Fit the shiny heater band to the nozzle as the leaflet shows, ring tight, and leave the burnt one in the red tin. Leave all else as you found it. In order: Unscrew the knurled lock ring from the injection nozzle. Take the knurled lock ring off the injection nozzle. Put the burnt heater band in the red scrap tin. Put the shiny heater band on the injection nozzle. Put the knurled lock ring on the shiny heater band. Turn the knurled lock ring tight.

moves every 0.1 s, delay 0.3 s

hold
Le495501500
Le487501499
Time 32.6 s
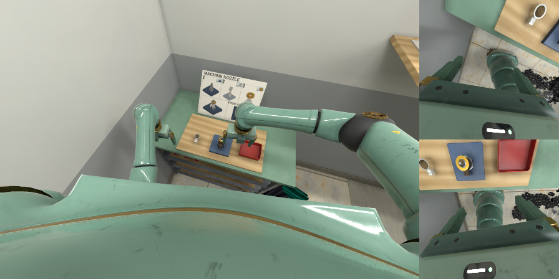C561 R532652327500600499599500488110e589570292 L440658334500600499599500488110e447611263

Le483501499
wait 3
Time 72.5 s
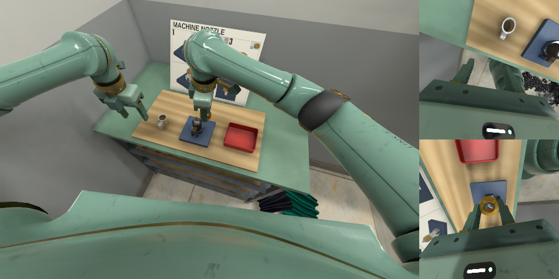C561 R499600329500600501484501401038e561560300 L437600329500600501599500484064e376550286

R551500476e550501481 L551498505500504499500e540506529
R551499476e548502477 L551498505501503500500e542506526
R551499476499501499500 L550499506501504500500
R551500476499502499500 L549502506500504500500
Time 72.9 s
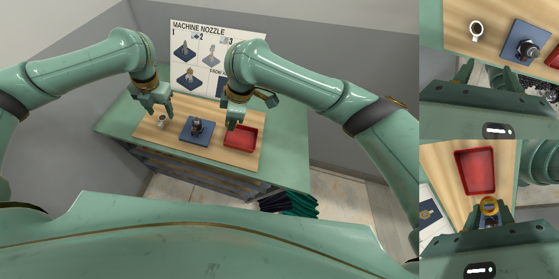C561 R523600318499600501481501402038e590560293 L462600332499600500597500477064e396553304

R550500476499502499500 L544506505500504499500
R551500476499502500500 L529511503501504499500
R551499476 L512513501501503499500
R549499477499502499500 L503509500
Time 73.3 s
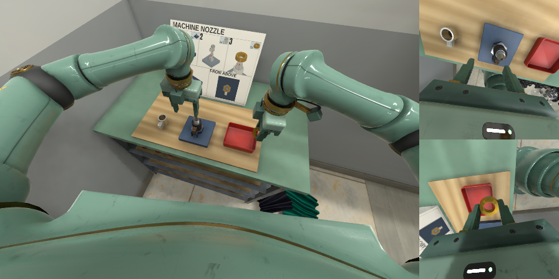C561 R545600307500600500479500402038e610560279 L483601334499600500596501471064e415554313

R547499478
R538499482
R525500487500501500500 L499500499500501500500
R512500494 L499500500
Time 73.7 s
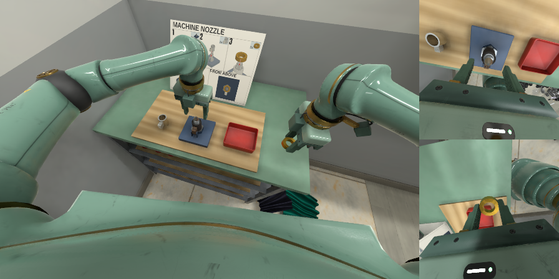C561 R564599299500600500477500403038e623557263 L487605335500600500595501469064e418557313

hold
R501499500499501499500
hold
R500499499500500500500
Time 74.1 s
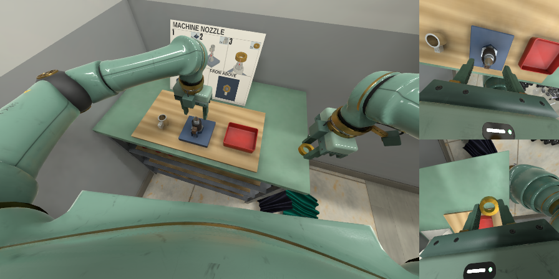C561 R573599294499600500476500403038e630554250 L487605335500600500595500468064e418557313

hold
hold
hold
hold
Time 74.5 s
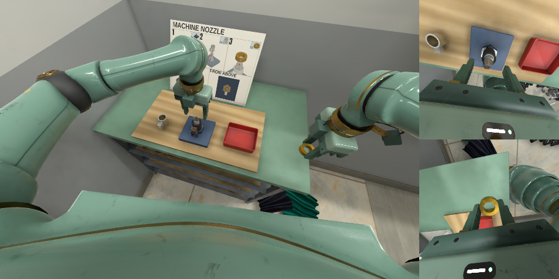C561 R573599294500600499476499403038e630554250 L487605335500600500595500468064e418557313

hold
L499500499
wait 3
L500504499500499500500
L499509499
L499517499500499500500e501516495
L499525500
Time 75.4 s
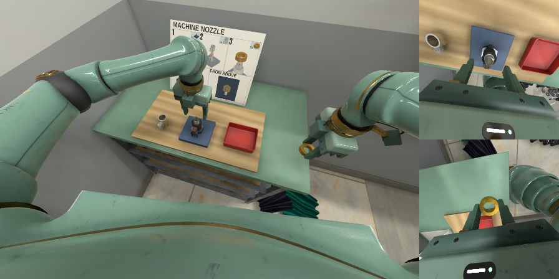C561 R573599294500600499475499403038e630554250 L486605335500600500595500468064e418557313

L500528500500499500500
L500527499
L500520499501499500500
L500513500
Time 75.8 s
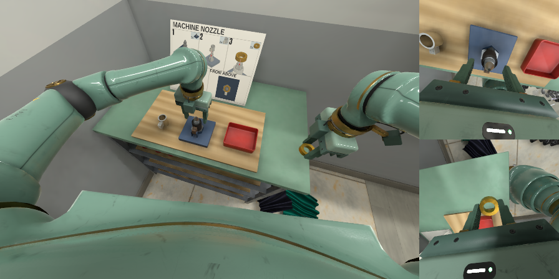C561 R573599294500600499475499403038e630554250 L486614335499600500595501470064e418565310

hold
L500501499
hold
L499500499500500500465
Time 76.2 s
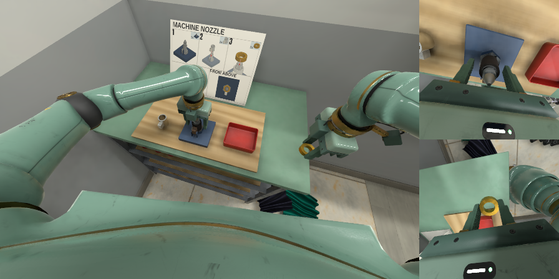C561 R573599294500600499475500403038e630554250 L486622335499600500596501471064e419569309

hold
hold
L500499500
hold
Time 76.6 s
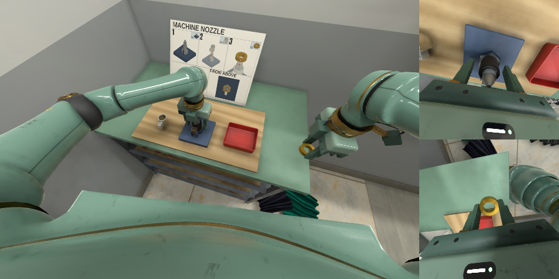C561 R573599294500600499475499403038e630554250 L486622335499600501596501471055e419569309

hold
L500493499
L500484499
L500475500
L500468500
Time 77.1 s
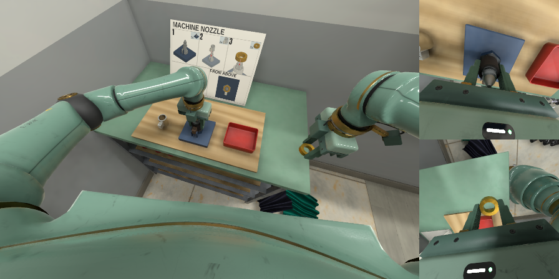C561 R573599294500600499475499403038e630554250 L486622334499600500596501471039e419569309

L499465500
L502466499
L517473498e515484509
L533481496
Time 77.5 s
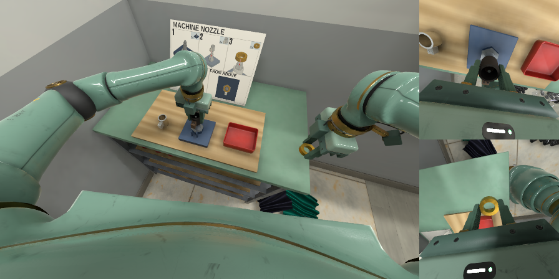C561 R573599294500600499475499403038e630554250 L486608335499600501596501471039e418559312

R500500500 L544492494
L549500493
L551504493e548504501
L551506493e549507497
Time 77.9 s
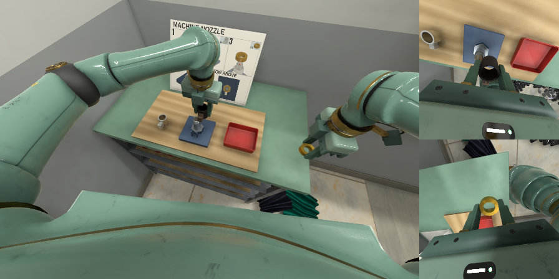C561 R573599294500600499475499403038e630554250 L496600333499600500596501471039e424554315

L550511493
L546518494
L533530496
L518539497
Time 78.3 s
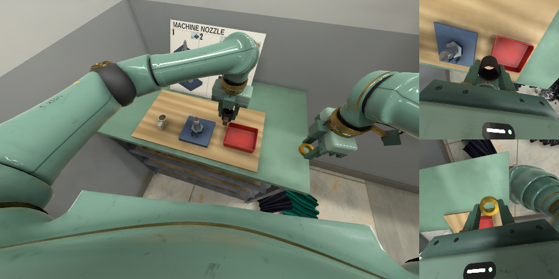C561 R573600294500600499475499403038e630554251 L521603330498600500596501471039e451555315

L507535499
L501524500
L499513499
hold
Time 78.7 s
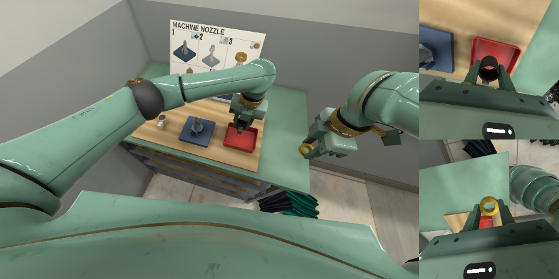C561 R573600294500600499476499403038e630554251 L530616328499600500596501471039e460561311

hold
hold
L500503500
L500509500
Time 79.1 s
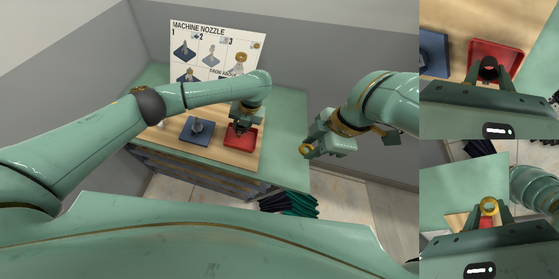C561 R573600294500600499476499403038e630554251 L530621329499600501596501471039e461565309

L500516499
L500520500
L500517500
L500511500
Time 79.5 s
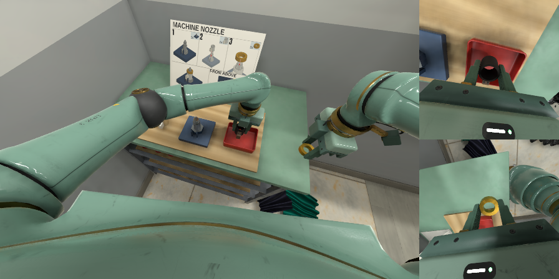C561 R573600294500600499475499403038e630554250 L530624329499600500596501471039e461566309

L499506499
L499503499500500499519
L500501500
L500500500500500500500
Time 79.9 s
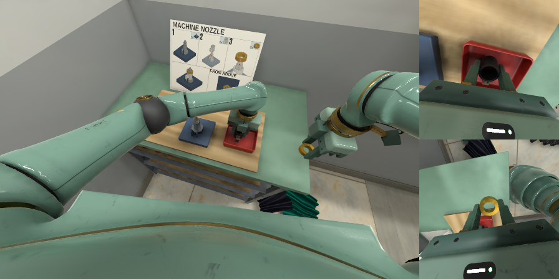C561 R573600294500600499475499403038e630554250 L530631328499600500596501471039e462570306

hold
hold
hold
L500490500
